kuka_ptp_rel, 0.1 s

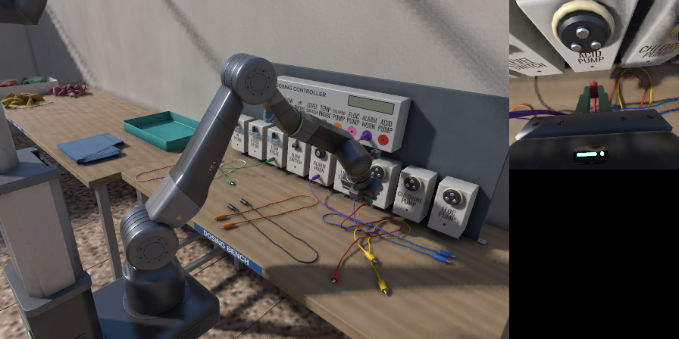R joints 19 43 73 20 33 -33, 686 -236 64, 56 0 -83, 0 -100 -1, 14. Torso joints 395. Base. Camera -241 -637 615, 65 63 -43, 70 -71 1

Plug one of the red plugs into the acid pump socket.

PTP_REL {A1 -0.17, A2 0.43, A3 -0.82, A4 -0.34, A5 0.31, A6 0.50}
GRIP(0.2)
